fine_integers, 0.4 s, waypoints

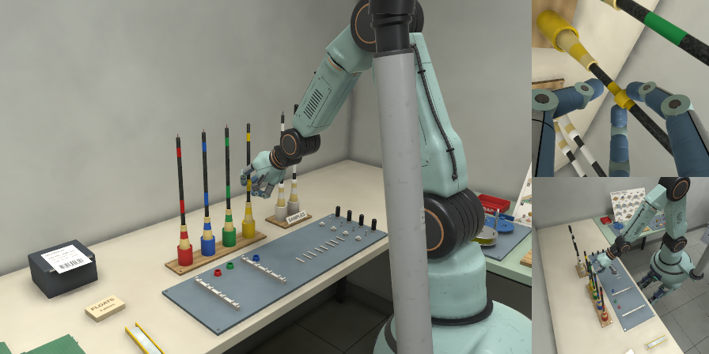R 524 -48 171, 76 -7 -64, 64 -6 77, 24, tips 0 -27 147, 14 7 150, -15 7 150. Base. Camera -342 762 603, 67 -67 -33, -71 -71 1
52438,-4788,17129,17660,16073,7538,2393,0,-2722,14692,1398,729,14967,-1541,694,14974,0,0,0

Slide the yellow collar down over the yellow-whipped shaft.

52482,-4795,12648,17661,16082,7537,931,0,-2711,14650,925,668,14819,-1161,639,14839,-20,-12,0
